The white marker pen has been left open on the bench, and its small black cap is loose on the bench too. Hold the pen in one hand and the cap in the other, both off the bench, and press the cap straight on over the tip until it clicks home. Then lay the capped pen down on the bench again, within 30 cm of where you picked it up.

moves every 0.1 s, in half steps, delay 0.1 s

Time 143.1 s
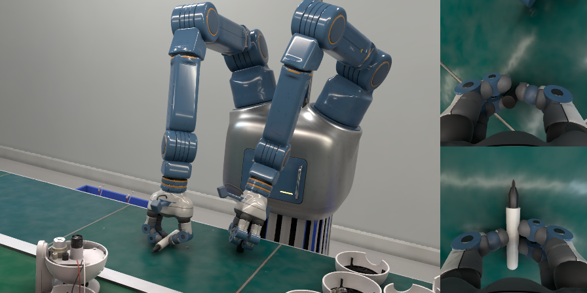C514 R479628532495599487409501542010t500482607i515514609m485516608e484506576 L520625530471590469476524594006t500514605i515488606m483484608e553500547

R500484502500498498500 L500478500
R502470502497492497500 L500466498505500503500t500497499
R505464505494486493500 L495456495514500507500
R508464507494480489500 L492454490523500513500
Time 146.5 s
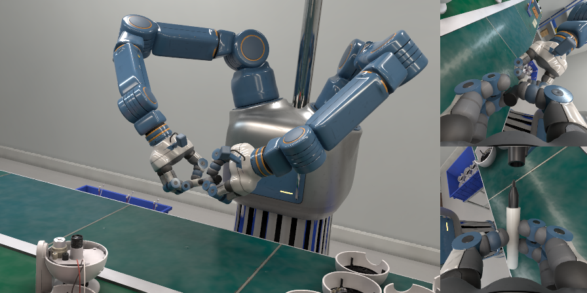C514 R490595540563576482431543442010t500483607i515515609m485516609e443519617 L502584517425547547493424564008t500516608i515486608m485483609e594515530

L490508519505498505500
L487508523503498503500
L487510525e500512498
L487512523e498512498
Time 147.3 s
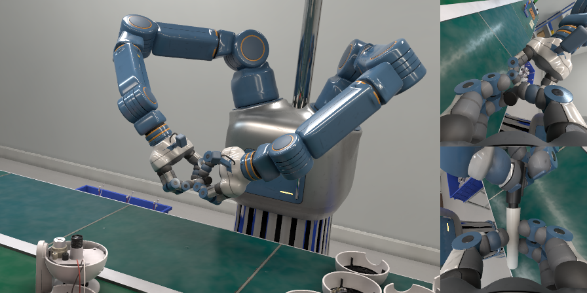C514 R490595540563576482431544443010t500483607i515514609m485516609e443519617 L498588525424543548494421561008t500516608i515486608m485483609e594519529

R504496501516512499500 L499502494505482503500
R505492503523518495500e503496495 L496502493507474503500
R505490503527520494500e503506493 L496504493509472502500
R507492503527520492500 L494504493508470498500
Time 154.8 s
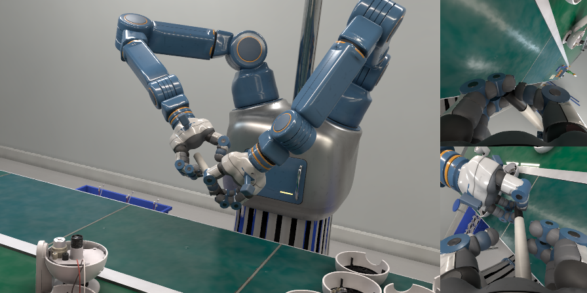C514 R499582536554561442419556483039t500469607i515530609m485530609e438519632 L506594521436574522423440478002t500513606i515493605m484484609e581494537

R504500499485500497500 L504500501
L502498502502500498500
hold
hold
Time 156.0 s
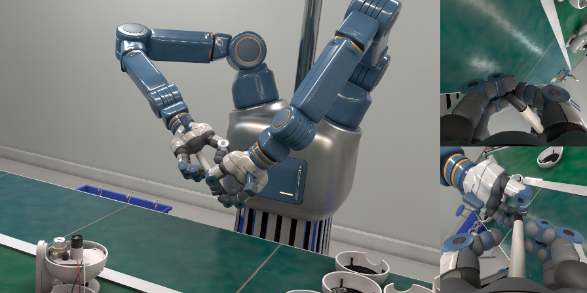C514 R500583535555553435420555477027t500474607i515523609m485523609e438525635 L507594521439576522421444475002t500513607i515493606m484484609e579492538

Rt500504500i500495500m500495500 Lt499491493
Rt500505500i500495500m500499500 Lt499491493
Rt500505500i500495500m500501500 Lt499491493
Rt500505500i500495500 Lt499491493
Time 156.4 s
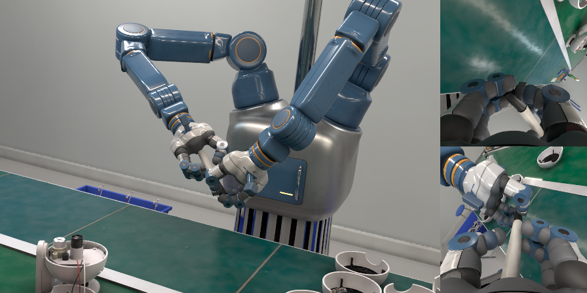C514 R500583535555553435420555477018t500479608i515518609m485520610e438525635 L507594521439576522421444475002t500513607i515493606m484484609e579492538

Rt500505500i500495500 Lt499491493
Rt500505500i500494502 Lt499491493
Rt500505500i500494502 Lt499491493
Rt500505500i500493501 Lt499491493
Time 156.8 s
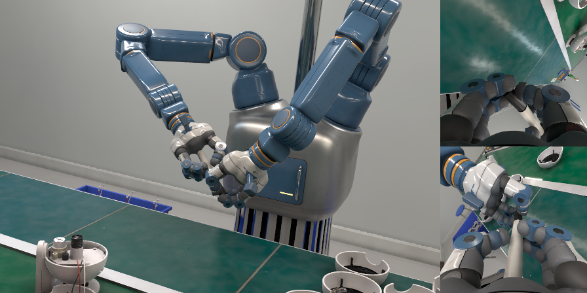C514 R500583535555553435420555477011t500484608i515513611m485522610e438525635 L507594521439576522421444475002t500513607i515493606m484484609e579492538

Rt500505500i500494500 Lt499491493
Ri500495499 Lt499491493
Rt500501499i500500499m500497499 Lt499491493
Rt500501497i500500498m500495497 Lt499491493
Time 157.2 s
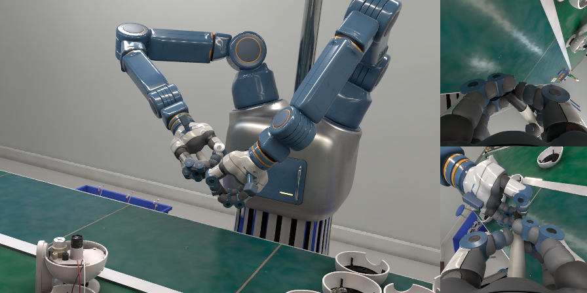C514 R500583535555553435420555477004t500489608i515507612m484523610e438525635 L507594521439576522421444475002t500513607i515493606m484484609e579492538

Rt500502497i500499498m501494497 Lt499491493
Lt499491493
Rt500503498i500498500 Lt499491493
R502500500 Lt499491493m509516486
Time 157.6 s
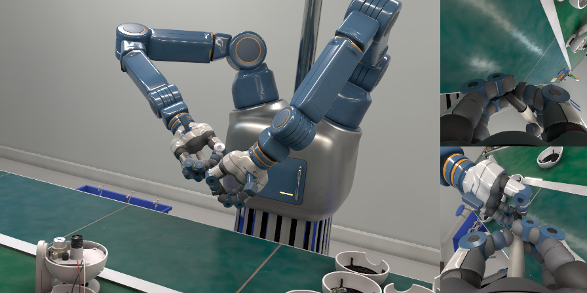C514 R500583535555553435420555477003t500488607i515507610m484521610e438525635 L507594521439576522421444475002t500513607i515493606m484484609e579492538

R503502497 Lt499491493
R505504495i500499499m502494497 Lt499491494
R508508490 Lt499491494
R512510487 Lt499491494
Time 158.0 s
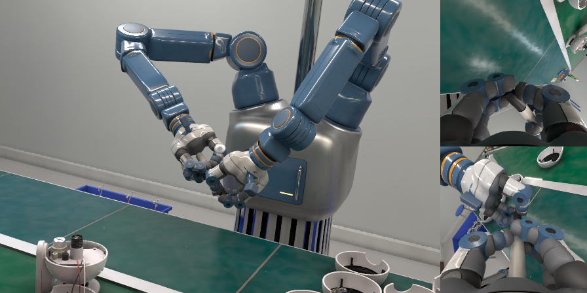C514 R500584535555553435420555477002t500489606i515505610m483521610e438525634 L507594521439576522421444475002t500513607i515493606m485483609e579492538

R513512485 Lt499491493
R513512485 Lt499491493
R515512484 Lt499491493i494499501m508517486
R515514482 Lt499492493m507517486
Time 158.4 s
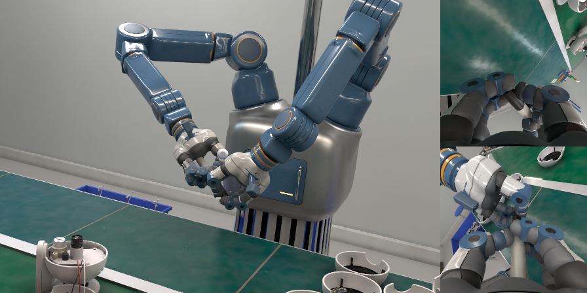C514 R502586532555553435420555477001t500489606i515505609m483521609e439525630 L508594519439577521421444475002t500512607i517493606m487482609e580493538

R514510480t500502500m504494498 Lt499492493i493498501
R513508485m505494498 Lt499492493m506518486
Lt499491493i494497502
Lt499492494m505518486
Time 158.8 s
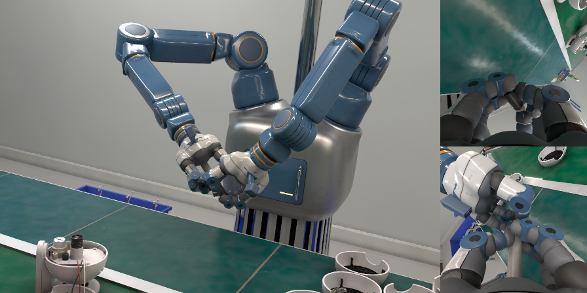C514 R504588529555553435420555477000t500490606i515505609m484521609e440525625 L508594521439576522421444476002t500512607i516494605m487482610e580492538

Rm502494497 Lt499492494
Lt499491493m505518485
Lt499491493
R504500499505500503500 L497498503505498503500
R502500500511500506500 L497500505511498506500
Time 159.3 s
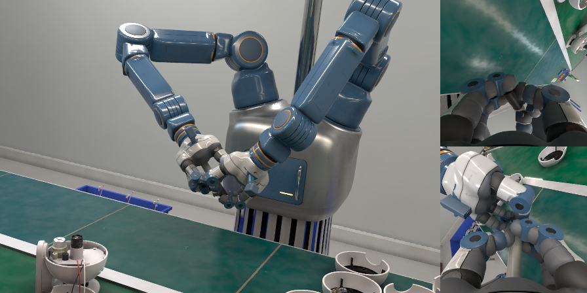C514 R504588529555553435419555477000t500490607i515505609m484521610e440525625 L507594521439576522421444475002t500513607i516493605m488482610e580492538

R500498498518500508500 L497502505521500510500
R500498498525500511500 L495504505528500514500t499491493m504519484
R500498498530500514500 L495506505530500514500
R501500496530500514500 L497506505530500514500
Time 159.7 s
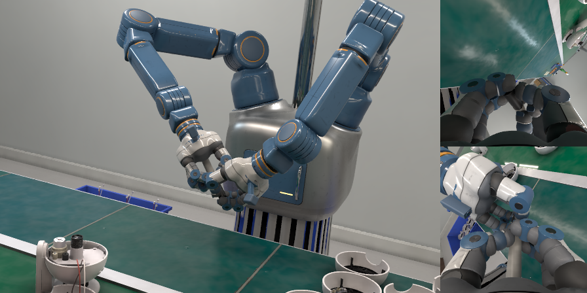C514 R503588529550566444416552485000t500490607i515505609m484520610e443515619 L507595521433566534426443466002t500513607i516493605m487482610e581498535

R502500498523500511500 L499504504523500511500t499491493i495497503m504519484
R502500500516500507500 L499502504514500507500
hold
R502500500502500502500 L500498502502500502500
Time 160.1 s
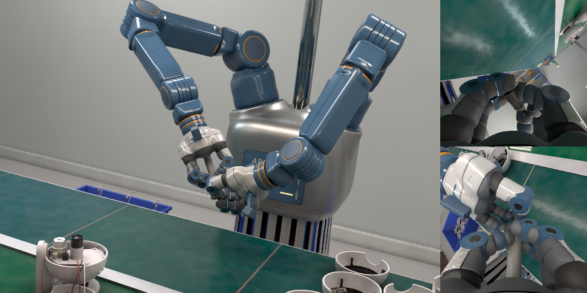C514 R504587528546577456412548493000t500490607i515505609m484520610e446509613 L507596522429556543429443458003t500513607i516493606m487482609e582507533

hold
hold
R500500502t500501499m502495497
Rt500501500m501498499 Lt499491493m503519484
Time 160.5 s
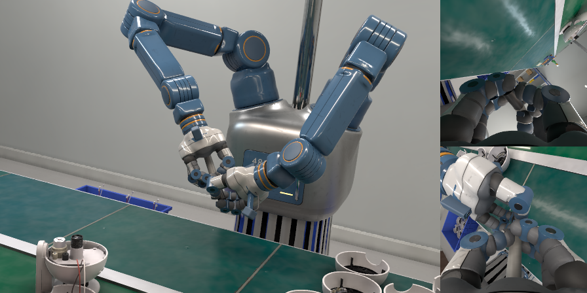C514 R504587528545578456412547493000t500490607i515505609m484520610e447508612 L507596522429556543430443457003t500513607i516493606m487482609e583507533

Rt500499500m500501500
Ri500501501
Rt500497500i500502501m500502500
Rt500497500i500504500m500503500
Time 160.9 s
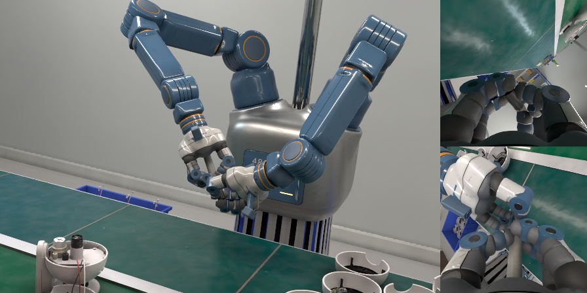C514 R504587528545578456412547493002t500489607i515505610m484522610e447508612 L507596522429556543430443457002t500513607i516493606m486482609e583507533

Rt500491501i500510501m500506500
Rt500483501i500517499m501511500
Rt500483500i500521499m501515502
Rt500486500i500518501m500511502
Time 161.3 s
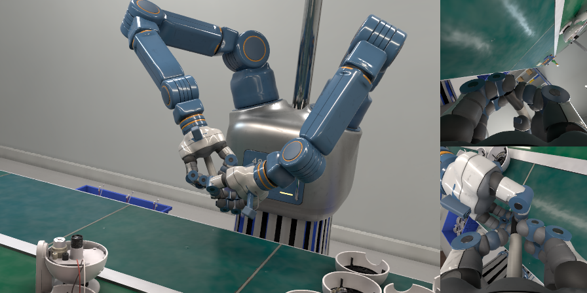C514 R504587528545578456412547493021t500478608i515516609m485529610e447508612 L507596522429556543430443458002t500513607i515493606m486482609e583507533

Ri500512500m500505500
Rm500500498 Lt499491493i497497503m503519484
Ri500503500m500497498
Rm500496499
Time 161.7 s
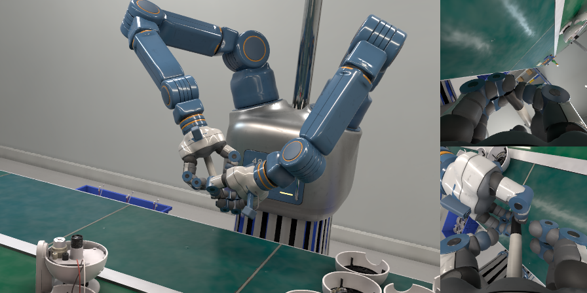C514 R504587528545578456412547493042t500468608i515530609m485535610e447509612 L507596522429556543429443458002t500513607i515493606m486483609e583507533

Rm500496499
Rm500497500
R500500500
R499498496
R499494496
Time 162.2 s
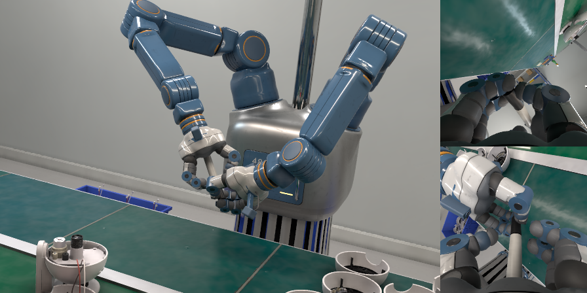C514 R504587528545578456412547493041t500468608i515530609m485531609e447509612 L507596522429556543429443458003t500513607i515493606m486483609e583507533

R495488503
R490482512
R488478521498500500500
R490478527494502499500
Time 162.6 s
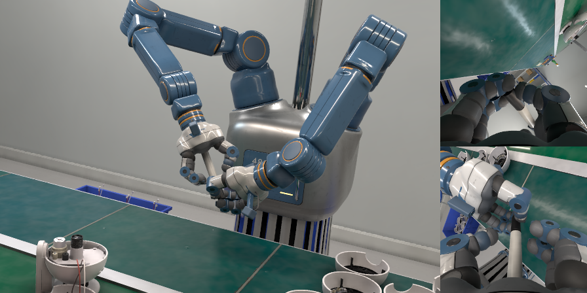C514 R502585529545578456412547493041t500468608i515530609m485531609e446508614 L507596522429556543429443457003t500513607i515492607m485483609e583507533

R493486526485506499500
R504496526479508496500e517434504
R511502524476508493500e549404471 Lt499491493i498500500m505517485
R506502517474510495500e562412456
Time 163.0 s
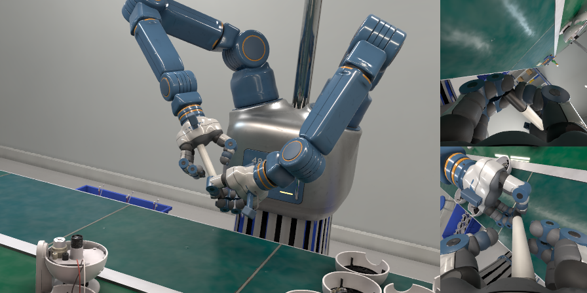C514 R502582535545571445413548491041t500468608i515530609m485531609e447498618 L506596522429556543429443457003t500513607i514491608m483484609e583507533

R493500508475512499500e546448465
R493500508479510498500e526478478
R495500507487506499500e513492487
hold
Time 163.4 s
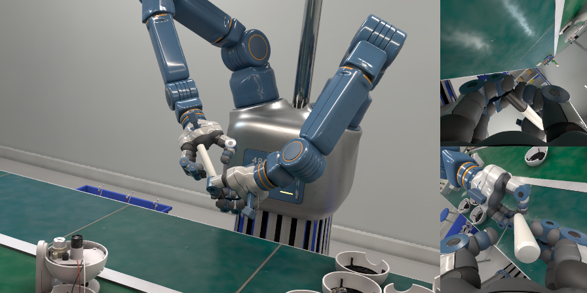C514 R501583538541560431413548490041t500468608i515530609m485531609e457485611 L507596522429556543430443457003t500513607i514491607m483484609e583507533

hold
hold
hold
hold
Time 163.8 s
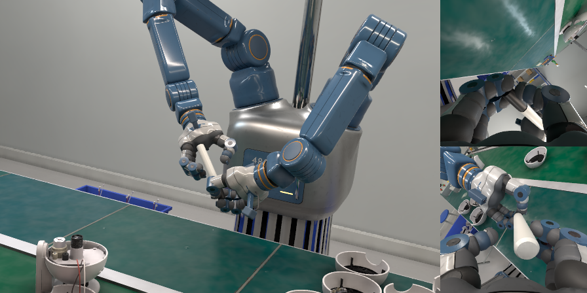C514 R501583538541559431413548490041t500468608i515530609m485531609e457485610 L507596522429556543430443457003t500513607i514491607m483484609e583507533

hold
Lt499491493i499501499m507516485
hold
hold
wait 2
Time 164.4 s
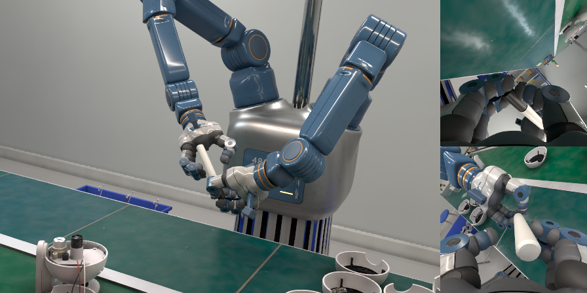C514 R501583538541559431413548490041t500468608i515530609m485531609e457485610 L507596522429556543430443457002t500513607i515492607m483484609e583507533

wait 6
Lt499491493m508516486
Lt499491493i499501499
Lt499491493
Lt499491493
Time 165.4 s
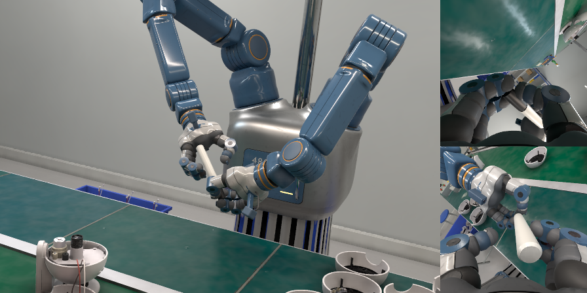C514 R501583538541559431413548490041t500468608i515530609m485531609e457485610 L507596522429556543430443457002t500513607i515492607m483484609e583507533

Lt499491493
Lt499491493
Lt499491493
Lt499491493
Lt499491493
Lt499491493m508516486
Lt499491493
Lt499491493
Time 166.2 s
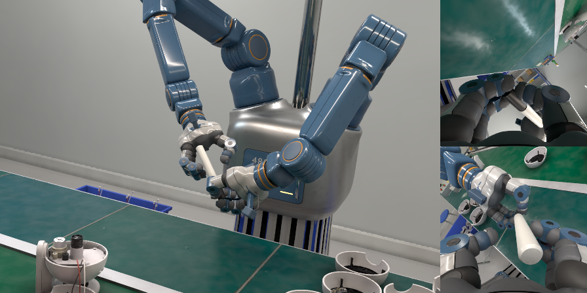C514 R501583538541559431413548490041t500468608i515530609m485531609e457485610 L507596522429556543430443457002t500513607i515492606m484484609e583507533

Lt499491493
Lt499491493
Lt499491493
Lt498491493
Lt498491493
Lt498491493m508516486
Lt498491493
Lt498491493
Lt498491493
Lt498491493
Lt498491493
Lt498491493
Lt498491493
Lt498491493
Lt498491493m509516486
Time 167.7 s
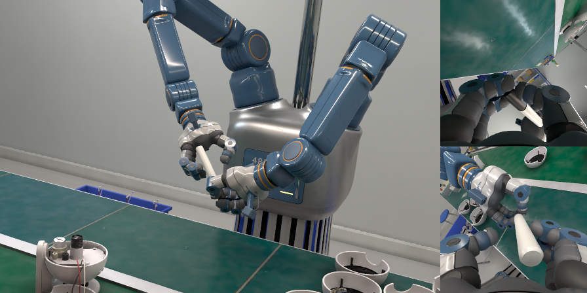C514 R501583538541559431413548490041t500468608i515530609m485531609e457485610 L507596522429556543430443457002t500513607i515492606m484484609e583507533

Lt498491493i498501499
Lt498491493
Lt498491493
Lt498491493
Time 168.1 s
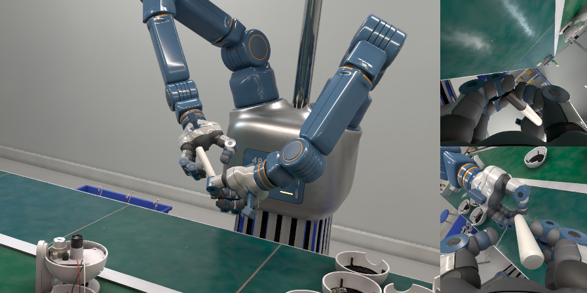C514 R501583538541559431413548490041t500468608i515530609m485531609e457485610 L507596522429556543430443457003t500513607i515492606m484484609e583507533

Lt498491493
Lt498491493
Lt498491493
Lt498491493
Lt498491493
Lt498491493
Lt498491493
Lt498491493
Lt498491493i499501500
Lt498491493
Lt498491493
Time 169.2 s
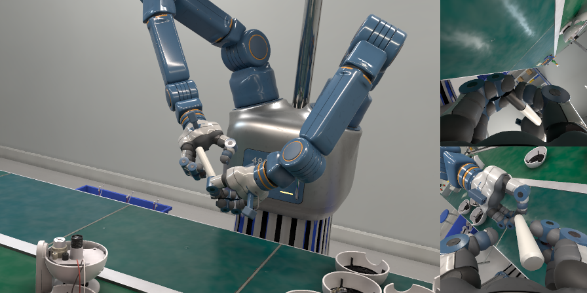C514 R501583538541559431413548490041t500468608i515530609m485531609e457485610 L507596522429556543430443457003t500513607i515492606m485484609e583507533

Lt498491493
Lt498491493
Lt498491493
Lt498491493
Lt498491493
Lt498491493
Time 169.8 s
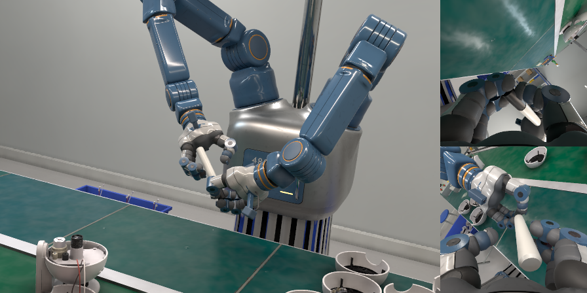C514 R501583538541559431413548490041t500468608i515530609m485531609e457485610 L507596522429556543430443457003t500513607i515492606m485484609e583507533

Lt498491493
Lt498491493
Lt498491493
Lt498491493
Lt498491493
Lt498491493
Lt498491493m508516487
Lt498491493
Lt498491493
Lt498491492
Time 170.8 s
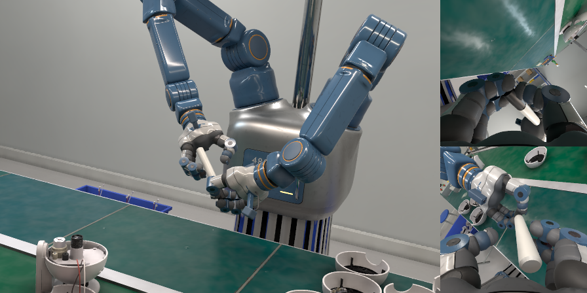C514 R501583538541559431413548490041t500468608i515530609m485531609e457485610 L507596522429556543430443457003t500513607i515492606m485484609e583507533

Lt498491492m507516486
Re514490489 Lt498491492
Re528482477 Lt498491493
Re533480474 Lt498491493
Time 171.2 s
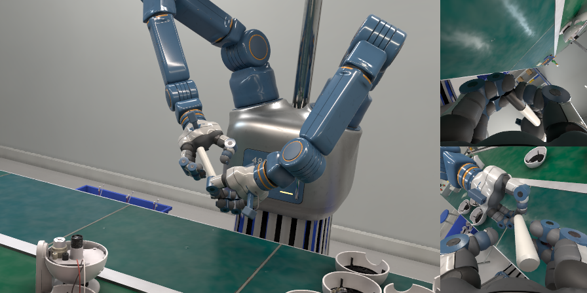C514 R501583538541559431413548490041t500468608i515530609m485531609e458484609 L507596522429556543430443457003t500513607i515492606m485484609e583507533

Re533482474 Lt498491493
R500498500502498500500e523486485 Lt498491493
R499496496508492498500e508492498 Lt498491493
R496494491513486495500e501494504 Lt498491493
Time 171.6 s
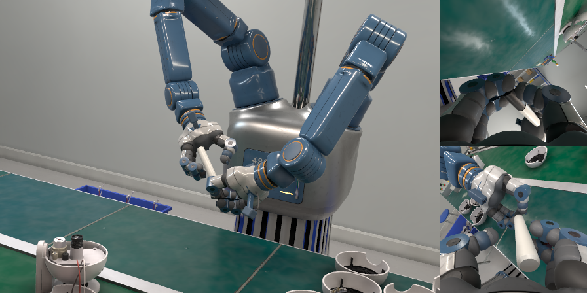C514 R501583537541560431413548489041t500468608i515530609m485531609e465480605 L507596522429556543430443457003t500513607i515493606m485484609e583507533

R491490486517482494500e508492498 Lt498491493
R489492488518484496500 Lt498491493
R492494492516488497500 Lt498491493
R495496497512492497500 Lt498491493
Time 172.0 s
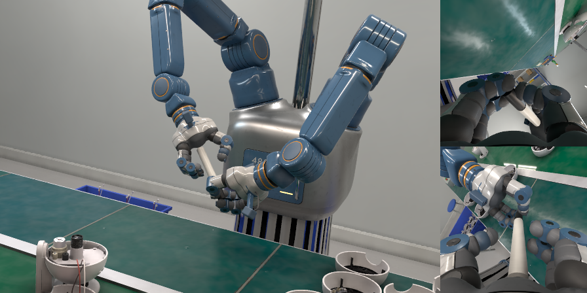C514 R500581535551565444416552485041t500468608i515530609m485531609e466479604 L507596522429556543430443457003t500513607i515493606m485484609e583507533

Lt498491493
Lt498491493
Lt498491493
Lt498491493
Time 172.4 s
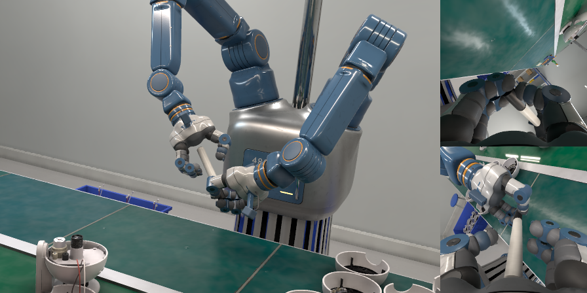C514 R499581534554567449417554485041t500468608i515530609m485531609e469478602 L507596522429556543430443457003t500513607i515493606m485484609e583507533

Lt498491493
R502500502498500500500t500503500i500497500m500497500 Lt498491493
R503504505493502497500t500505500i500495500m500495500 Lt498491493
R502508508489504496500m500495500 Lt498491493
Rt500505500i500495500m500495500e475514516 Lt498491493
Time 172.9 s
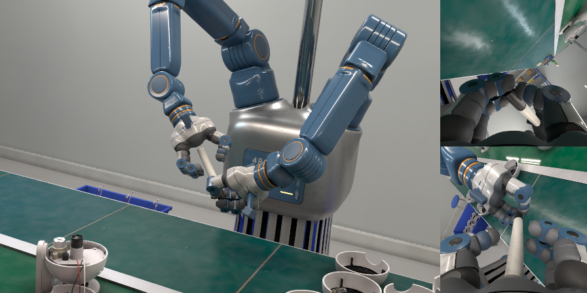C514 R500582535554565446418555484035t500470608i515528609m485528610e467479603 L507596522429556543430443457003t500513607i515493606m485484609e583507533

R501500504498502500500t500505500i500495500m500495500 Lt498491493
Rt500505500i500495500m500495500 Lt498491493
Rt500505500i500495500m500495500 Lt498491493
Rt500505501i500495500m500495500 Lt498491493
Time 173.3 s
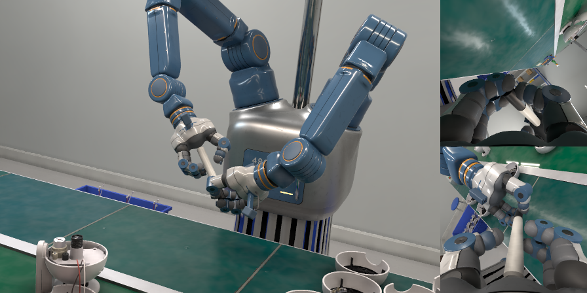C514 R500582535553564444418554484025t500476608i515523610m485523610e464481605 L507596522429556543430443457003t500513607i515493606m485484609e583507533

Rt500505501i500495500m500495500 Lt498491493
Rt500505500i500495500m500494500 Lt498491493
Rt500506500i500494500m500494500 Lt498491493
Rt500506500i500494500m500494500 Lt498491493
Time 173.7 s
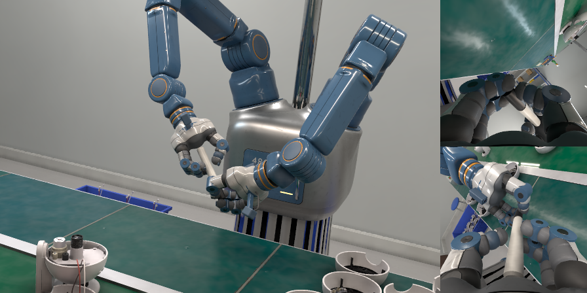C514 R500582535553564444418554484014t500481608i515518610m485518610e464481605 L507596522429556543430443457003t500513607i515493606m485484609e583507533

Rt500505500i500493502m500493502 Lt498491493
Rt500503500i500493502m500496501 Lt498491493
Rt500501499i500497499m500498498 Lt498491493
Rt500503497i499498496m501497496 Lt498491493
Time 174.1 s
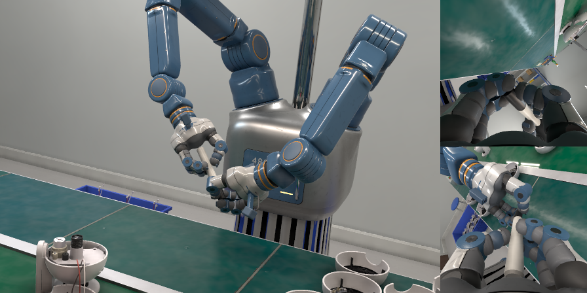C514 R499582536553564444418554484005t500485609i516512612m484513612e464481605 L507596522429556543430443457003t500513607i516493606m485484609e583507533

Rt500505496i499498495m501496496 Lt498491493
R502500500t500504497i499499497 Lt498491493
R503504495t500503498i499499499 Lt498491493
R507508492 Lt498491493
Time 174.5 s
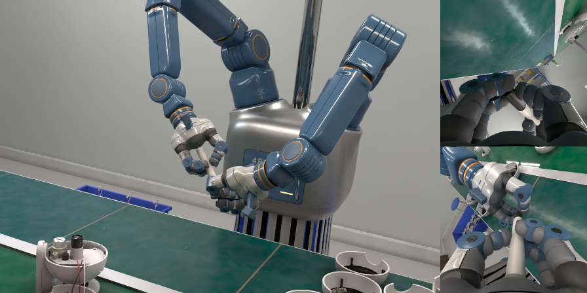C514 R500582535553564444418554484003t500487607i516511609m483513610e464481605 L507596522429556543430443457003t500513607i516493606m485484609e583507533

R508512490 Lt498491493
R512514487i499498499 Lt498491493
R513516487t500503498 Lt498491494m506516487
R512516487m502498499 Lt498491494
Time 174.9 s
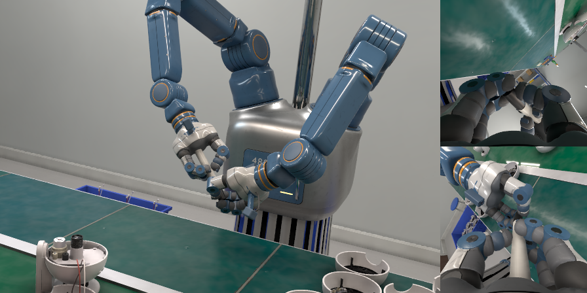C514 R501585533553564444418554484000t500488606i517510608m483510608e464483603 L507597522429556543429443457003t500513607i516493606m486483609e583507533

R513518485 Lt498491493i497500500m505517486
R515518484 Lt498491493
R515518484 Lt500489490i498503497m497513492
R515518484
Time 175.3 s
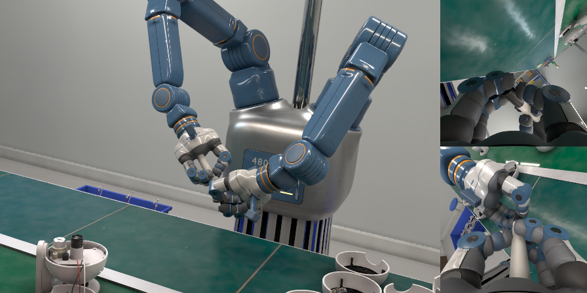C514 R503587531553564444417554484000t500488606i517509608m482510608e464486601 L508598520429557542429444457004t500513607i518492606m488482610e583508532

hold
hold
hold
R505504497
R502498502
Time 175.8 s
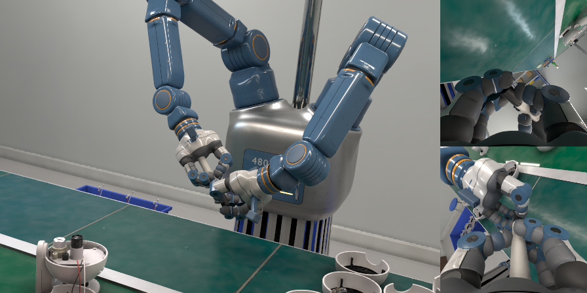C514 R503588530553564444417554484000t500488606i517509608m482510608e464487600 L508598520429557542429444457003t500512606i520490605m485482610e583508532

R497492507
R492486512
R492484512
R492486512
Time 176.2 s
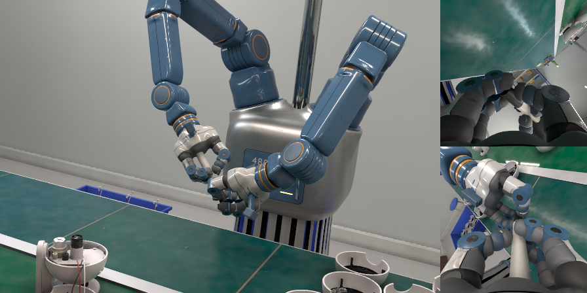C514 R502585533553564444417554484000t500488606i517510608m482510608e464484602 L507597522429556543429444457002t500512606i518491605m483483610e583507533

Lt500493495i498502500m504511494
Rt500501500i498500500m502499499 Li499499501
R498498502 Lt500495496i499499501m507513492
Lt500493494i499501499m507514490
